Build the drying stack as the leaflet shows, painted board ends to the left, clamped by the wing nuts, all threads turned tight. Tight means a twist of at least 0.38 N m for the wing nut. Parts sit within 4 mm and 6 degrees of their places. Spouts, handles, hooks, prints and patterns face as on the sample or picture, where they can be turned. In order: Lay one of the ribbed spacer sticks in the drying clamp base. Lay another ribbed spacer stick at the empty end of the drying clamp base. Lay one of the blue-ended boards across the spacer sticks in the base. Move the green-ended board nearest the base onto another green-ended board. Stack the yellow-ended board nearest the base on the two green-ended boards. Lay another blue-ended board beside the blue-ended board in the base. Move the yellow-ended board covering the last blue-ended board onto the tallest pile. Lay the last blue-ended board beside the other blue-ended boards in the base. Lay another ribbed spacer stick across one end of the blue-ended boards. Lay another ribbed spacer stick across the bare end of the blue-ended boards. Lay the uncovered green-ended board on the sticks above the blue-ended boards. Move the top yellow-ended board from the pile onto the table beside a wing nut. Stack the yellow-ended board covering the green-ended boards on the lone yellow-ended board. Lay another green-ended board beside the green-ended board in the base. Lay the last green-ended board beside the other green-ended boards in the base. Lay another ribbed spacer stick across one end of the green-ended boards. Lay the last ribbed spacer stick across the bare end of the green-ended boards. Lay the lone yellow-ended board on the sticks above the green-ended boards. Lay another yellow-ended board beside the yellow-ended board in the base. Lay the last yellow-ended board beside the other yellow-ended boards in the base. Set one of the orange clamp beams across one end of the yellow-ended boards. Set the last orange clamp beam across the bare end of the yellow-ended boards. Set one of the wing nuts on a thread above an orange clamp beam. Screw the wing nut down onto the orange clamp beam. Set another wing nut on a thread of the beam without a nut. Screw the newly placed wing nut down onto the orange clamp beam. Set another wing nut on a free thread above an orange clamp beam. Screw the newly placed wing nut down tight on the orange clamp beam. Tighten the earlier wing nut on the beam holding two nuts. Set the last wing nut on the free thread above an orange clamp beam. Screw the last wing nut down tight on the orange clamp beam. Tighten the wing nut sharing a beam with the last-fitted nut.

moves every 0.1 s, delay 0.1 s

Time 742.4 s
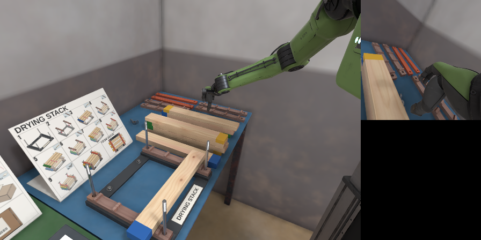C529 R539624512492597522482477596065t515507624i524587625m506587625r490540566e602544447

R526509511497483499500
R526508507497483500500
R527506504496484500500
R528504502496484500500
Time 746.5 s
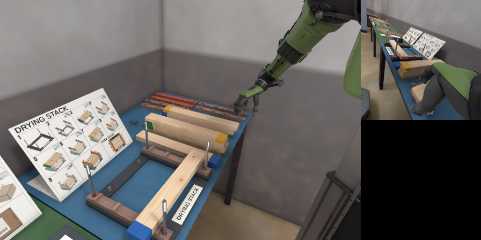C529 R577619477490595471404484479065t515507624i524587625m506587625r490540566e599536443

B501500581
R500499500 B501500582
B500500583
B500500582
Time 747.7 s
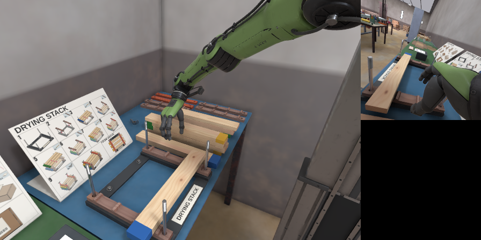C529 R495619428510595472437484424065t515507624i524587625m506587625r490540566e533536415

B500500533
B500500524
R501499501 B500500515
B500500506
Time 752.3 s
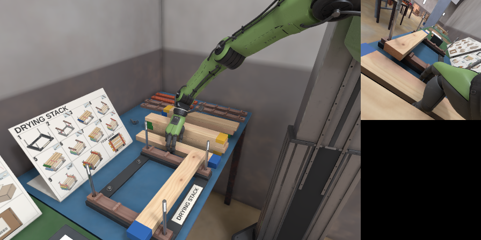C529 R498646446500600500453500412058t515510624i524583626m506583625r490540566e544543444

R500500500t500504500i500498500m500498500
Rt501515499i499494500m500494499r500500498
Rt501526496i499489499m500490498r500500497
Rt502528495i499487498m500488497
Rt502529494i499485497m500485496r500500497
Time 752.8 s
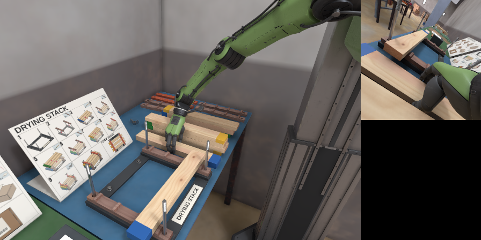C529 R498646447500600500453500412053t515513625i524581626m506581625r490540564e544543444

Rt502528494r500500497
hold
Rr500500497
hold
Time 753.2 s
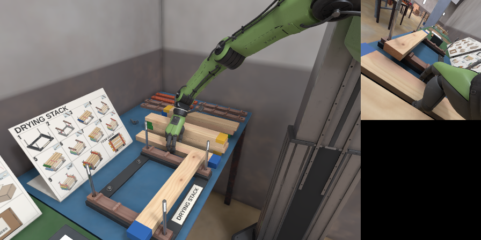C529 R498646446500600500453500412052t515513624i524580625m507580625r490540560e544543444

hold
Rr500501498
R500499501
hold
Rr500501499
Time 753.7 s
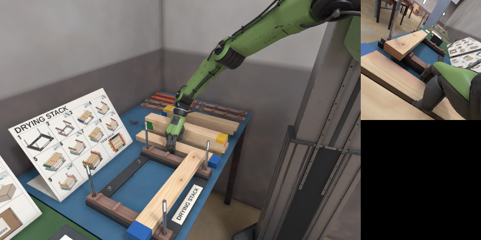C529 R498646447500600500453500412052t515513624i524580625m507580625r490541557e544543444

hold
hold
R500497500r500501499
R500491500e500491500
R500483500e500483500
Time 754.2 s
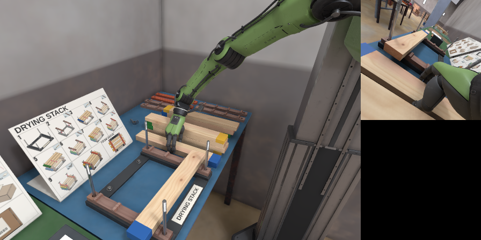C529 R498645447500600500453500412052t515513624i524580625m507580625r490543556e544543444

R501480499e500480500
R502484499e500484500
R501491500
hold
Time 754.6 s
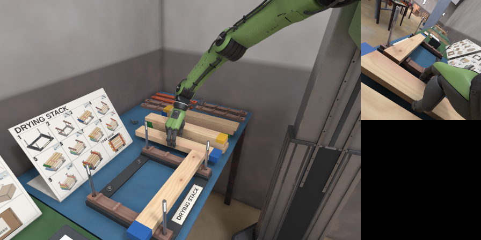C529 R499638447500600500453500412052t515513624i524580625m507580625r490543555e544536444

hold
hold
R500499500
R500497500
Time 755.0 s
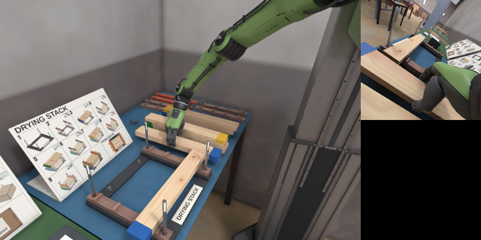C529 R498638447500600500453500412052t515513624i524580625m507580625r490543555e544535444

R499488499500500496500
R499477499499498492500
R497467501497496490500
R494460502495495490500
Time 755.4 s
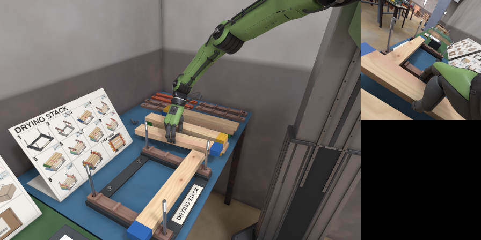C529 R498634446506600499454502411052t515513624i524580625m507580625r490543555e542530446

R489453504495494490500
R485449505497493490500
R481447504500493491500
R478450502502494492500
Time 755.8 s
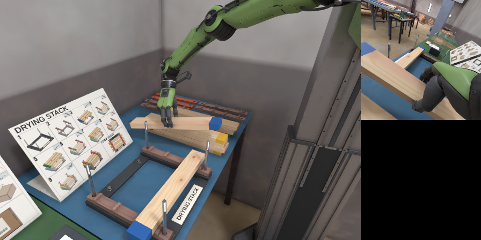C529 R493612448523597494464503407052t515513624i524580625m507580625r490543555e533519446

R480462496502495494500
R482474489502496495500
R476478479502497497500
R469478468502497498500
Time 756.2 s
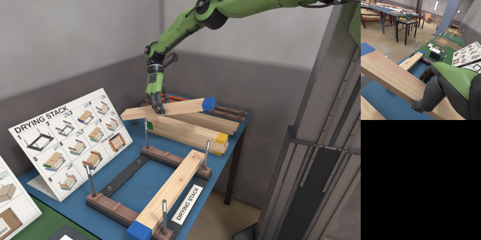C529 R485597446531595500471509405052t515513624i524580625m507580625r490543555e525510442

R466479461502498498500
R467482458503499499500
R468485457504500501500
R469488455505501502500
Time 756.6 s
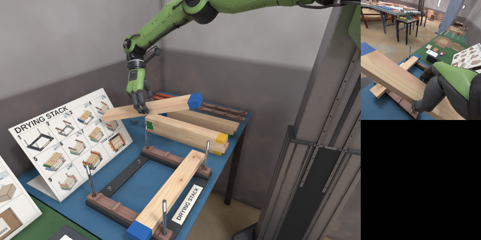C529 R470589430534594504474514404052t515513624i524580625m507580625r490543555e515505432

R471492454505503504500t504528494i499485498m499485497
R472495452505504505500
R474499451506506506500
R476502450506507507500
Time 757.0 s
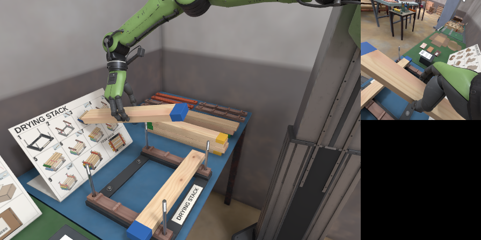C529 R457586410529595511469520407052t516513625i524580625m506580625r490543555e508499421

R478505451505509508500
R481507452504511510500
R486509456503512510500
R490510461502512510500t501528494
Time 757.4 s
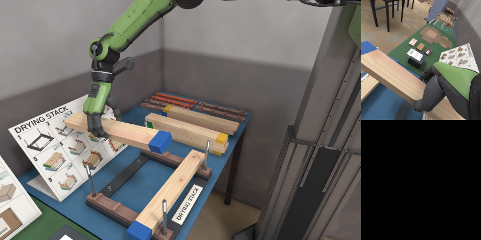C529 R447589389520597515453523414052t517513625i524580625m506580625r490543555e504494411

R494510467501512510500
R497510471500513510500
R500510476499514510500
R503509481498514510500
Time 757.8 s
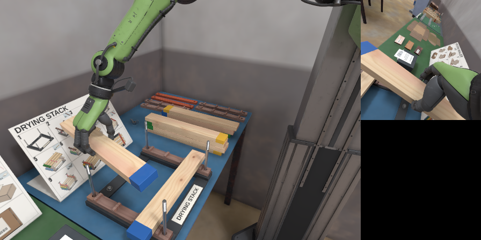C529 R444594375509599514435516425052t517513625i524580625m506580625r490543555e502491404

R506508484498514510500
R508507488498514510500t500528494
R511506492497514510500
R513505495497514509500
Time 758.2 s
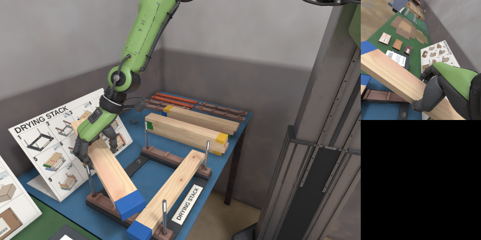C529 R446598369498599511421506439052t517513625i524580625m506580625r490543555e501489402

R515504499496514508500
R517502502496514509500
R520500505496515509500
R522499508496515508500e501503503
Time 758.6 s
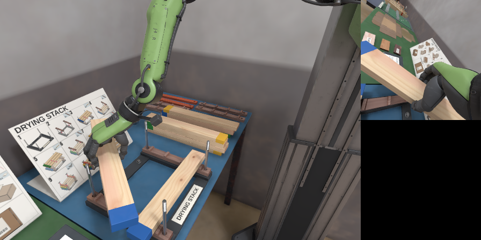C529 R453600368486599507409490459052t516513624i524580625m506580626r490543555e502490404

R524498512496515508500e501504506
R525495515496515508500e504508516
R526494517496515507500e510517533
R526494517496514506500e509515528
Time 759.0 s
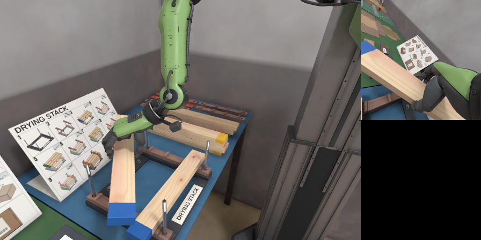C529 R463599373475597505405477482052t516513624i524580625m506580626r490543555e503492408

R529494519496514505500e506510515
R533493522496515505500e505508513
R536493526496517504500e509512520
R537496528496517502500e512515525
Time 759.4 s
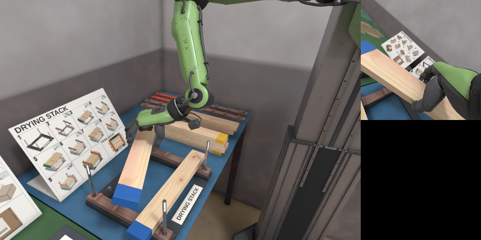C529 R476596382469595506405469505052t516513624i524580625m506580626r490543555e506497417

R534500526496514499500e514515524
R525506519495510497500e512513520
R516511510495506495500e510511515
R509514504496502494500e508509511
